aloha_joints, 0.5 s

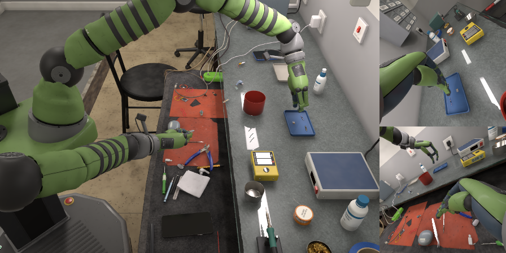R joints -25 89 38 97 -3 -32 8, 297 479 105, -46 73 -50, 85 53 0, 0, tips 17 34 146, 16 55 144, 6 34 76. L joints 58 42 2 60 -145 -59 63, 542 799 174, 18 14 -97, -81 59 -6, 7, tips 16 -24 147, 15 -57 144, 6 -35 81. Torso joints 492. Camera 909 -84 895, -52 52 -68, 71 71 0
[1.013, 0.731, 0.035, 1.040, -2.532, -1.029, 1.096, 0.06, 0.016, -0.024, 0.147, 0.015, -0.057, 0.144, 0.006, -0.035, 0.081, -0.437, 1.545, 0.669, 1.698, -0.054, -0.555, 0.134, 0.00, 0.017, 0.034, 0.146, 0.016, 0.055, 0.144, 0.006, 0.034, 0.076, 0.492]

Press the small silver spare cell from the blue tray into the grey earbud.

[0.952, 0.763, -0.070, 1.060, -2.483, -0.998, 0.970, 0.04, 0.015, -0.023, 0.146, 0.015, -0.058, 0.144, 0.006, -0.034, 0.082, -0.437, 1.545, 0.669, 1.698, -0.054, -0.555, 0.134, 0.00, 0.016, 0.036, 0.146, 0.016, 0.052, 0.143, 0.006, 0.034, 0.074, 0.492]
